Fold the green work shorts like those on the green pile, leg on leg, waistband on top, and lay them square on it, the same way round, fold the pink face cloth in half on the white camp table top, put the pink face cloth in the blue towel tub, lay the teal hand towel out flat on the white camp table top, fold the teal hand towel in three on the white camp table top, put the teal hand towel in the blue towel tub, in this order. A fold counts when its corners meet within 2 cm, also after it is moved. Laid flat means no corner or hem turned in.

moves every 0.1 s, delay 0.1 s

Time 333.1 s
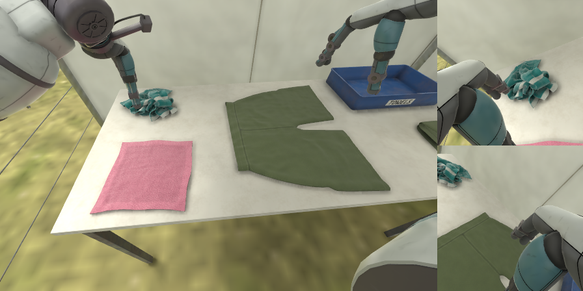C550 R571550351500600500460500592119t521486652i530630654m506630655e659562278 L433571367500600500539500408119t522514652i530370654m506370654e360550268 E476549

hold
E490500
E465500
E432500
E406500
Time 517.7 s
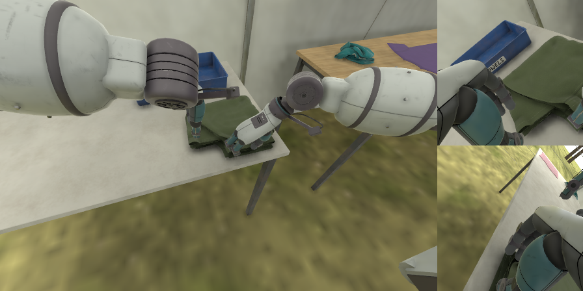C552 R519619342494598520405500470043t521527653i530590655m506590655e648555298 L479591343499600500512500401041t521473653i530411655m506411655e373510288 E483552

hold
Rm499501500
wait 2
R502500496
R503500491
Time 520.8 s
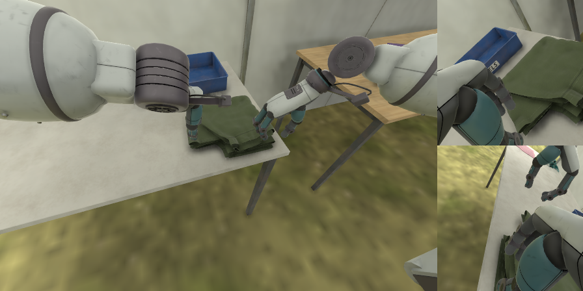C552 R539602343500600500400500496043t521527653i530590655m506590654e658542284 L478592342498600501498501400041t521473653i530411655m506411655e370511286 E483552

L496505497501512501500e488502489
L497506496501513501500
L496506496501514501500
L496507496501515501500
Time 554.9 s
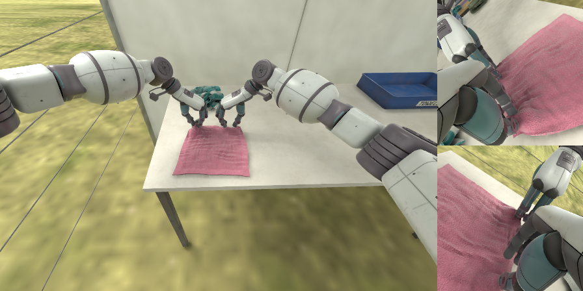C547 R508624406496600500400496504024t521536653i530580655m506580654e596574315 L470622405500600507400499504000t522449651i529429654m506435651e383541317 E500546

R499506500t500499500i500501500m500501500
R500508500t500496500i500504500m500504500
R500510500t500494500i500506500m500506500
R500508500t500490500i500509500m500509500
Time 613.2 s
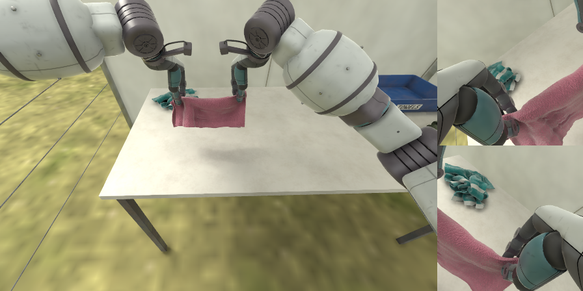C546 R513579387501600495485506599001t524551651i530573655m506572654e605573310 L462579385500600495494495400004t523453652i530430653m506428653e359519299 E500546

B506470500
B507469500
B507468501
B507467501
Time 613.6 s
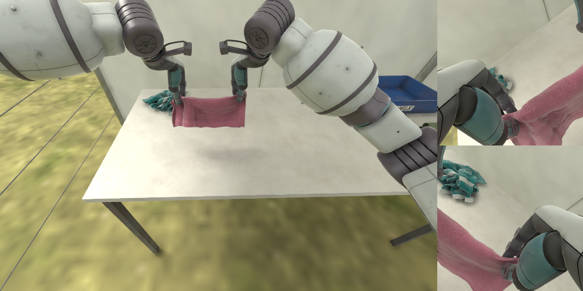C547 R513579387501600495485506599001t524551651i530573655m506572654e604573310 L462579385500600495494495400004t523453652i530430653m506428653e359519299 E500546

B507467501
B507466500
B508465500
B508464501
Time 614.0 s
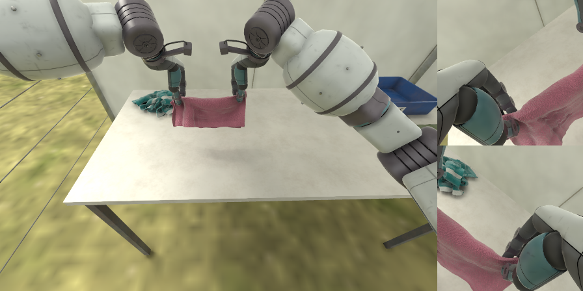C547 R513579387501600494485506599001t524551651i530573655m506572654e604573310 L462579385500600495494495400004t523453652i530430653m506428653e359519299 E500546

B508463501
B508462500
B508462500
B508462501
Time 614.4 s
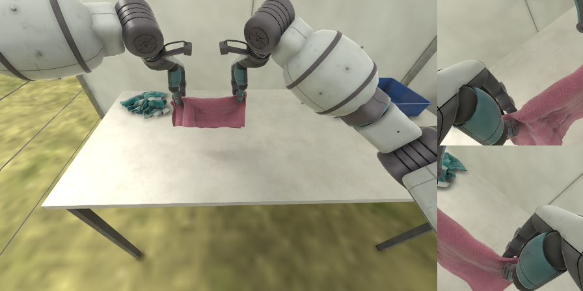C547 R513579387501600494485506599001t524551651i530573655m506572654e604573310 L462579385500600495494495400004t523453652i530430653m506428653e359519299 E500546

B508461501
B508461501
B509460500
B509459500
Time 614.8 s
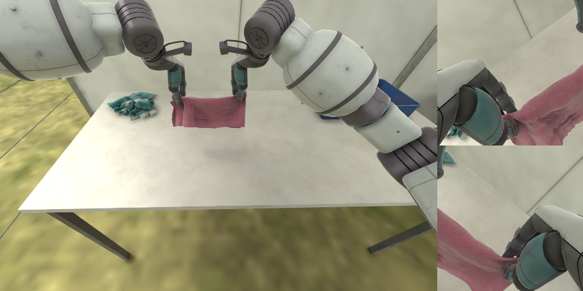C547 R513579387501600494485506599001t524551651i530573655m506572654e604573310 L462579385500600495494495400004t523453652i530430653m506428653e359519299 E500546

B509459501
B508459501
B509459501
B509459500
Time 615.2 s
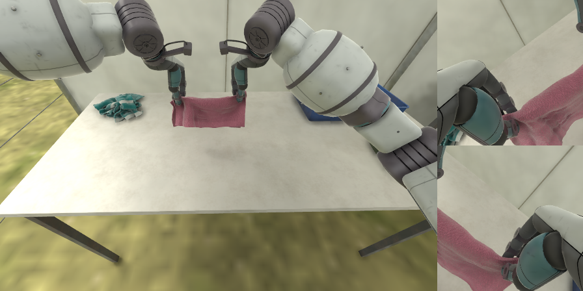C547 R513579387501600494485506599001t524551651i530573655m506572654e604573310 L462579385500600495494495400004t523453652i530430653m506428653e359519299 E500546

B509458501
B509458501
B509458501
B509458500
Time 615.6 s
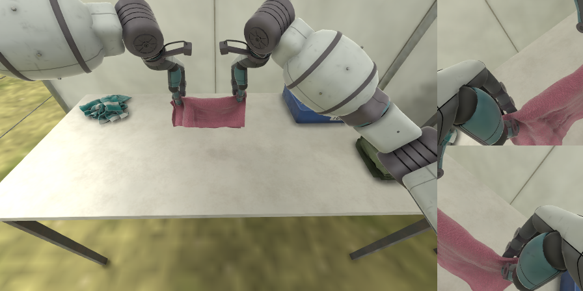C547 R513579387501600494485506599001t524551651i530573655m506572654e604573310 L462579385500600495494495400004t523453652i530430653m506428653e359519299 E500546

B509457500
B509457501
B509458501
B509458501
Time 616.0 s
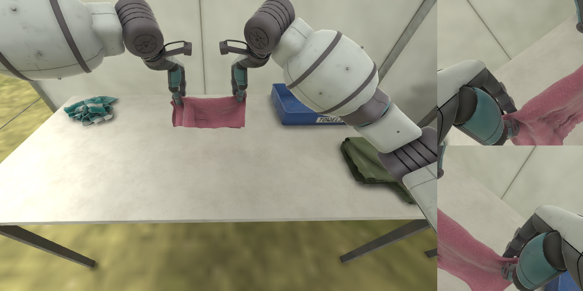C547 R513579387501600494485506599001t524551651i530573655m506572654e604573310 L462579385500600495494495400004t523453652i530430653m506428653e359519299 E500546

B509458500
B509458501
B509459501
B508459501
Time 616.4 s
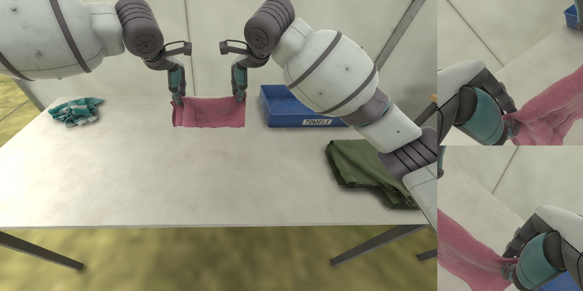C547 R513579387501600494485506599001t524551651i530573655m506572654e606573311 L462579385500600495494495400004t523453652i530430653m506428653e361519299 E500546

B508459500
B509459500
B509460500
B508460501
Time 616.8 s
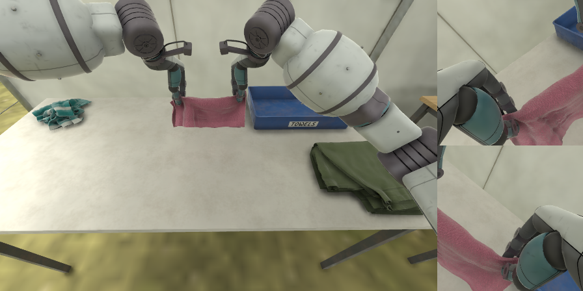C546 R513579387501600495485506599001t524551651i530573655m506572654e604573310 L462579385500600495494495400004t523453652i530430653m506428653e359519299 E500546

B508461501
B508461501
B508462500
B508462500
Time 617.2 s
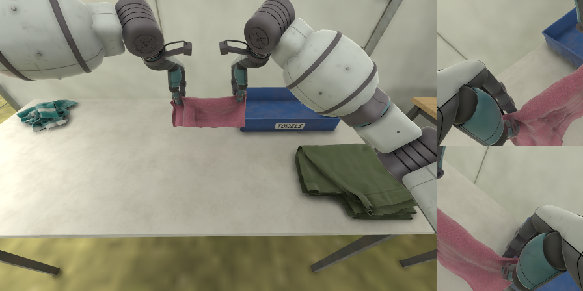C547 R513579387501600495485506599001t524551651i530573655m506572654e604573310 L462579385500600495494495400004t523453652i530430653m506428653e359519299 E500546

B508463501
B508464501
B508465501
B508465500
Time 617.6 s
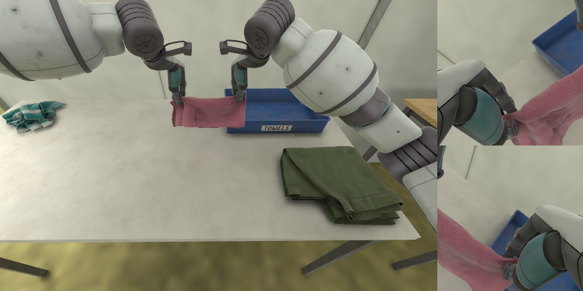C547 R513579387501600494485506599001t524551651i530573655m506572654e604573310 L462579385500600495494495400004t523453652i530430653m506428653e359519299 E500546

B507466500
B507467500
B507467501
B507468501
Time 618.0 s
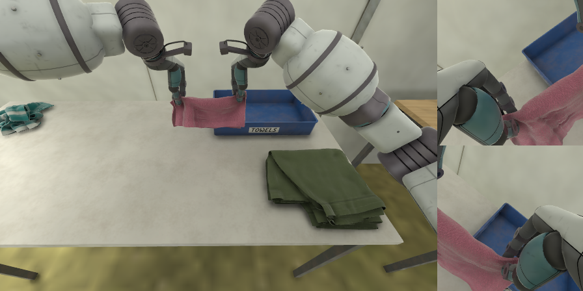C547 R513579387501600494485506599001t524551651i530573655m506572654e604573310 L462579385500600495494495400004t523453652i530430653m506428653e359519299 E500546

B506469501
B506471500
B506472500
B506472500
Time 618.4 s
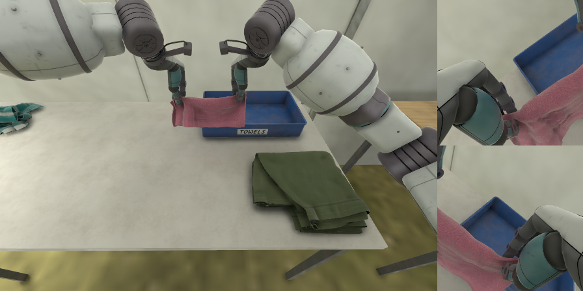C547 R513579387501600494485506599001t524551651i530573655m506572654e604573310 L462579385500600495494495400004t523453652i530430653m506428653e359519299 E500546

B506473501
B506475501
B505476500
B505477500
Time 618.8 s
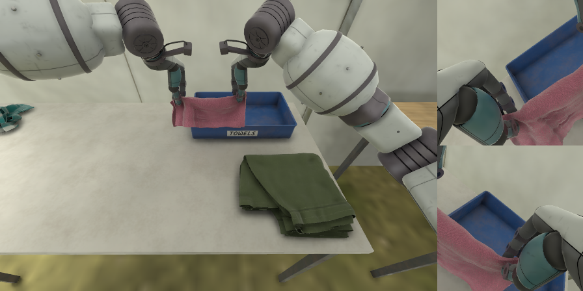C547 R513579387501600494485506599001t524551651i530573655m506572654e604573310 L462579385500600495494495400004t523453652i530430653m506428653e359519299 E500546

B504478500
B504479501
B504480500
B504481500
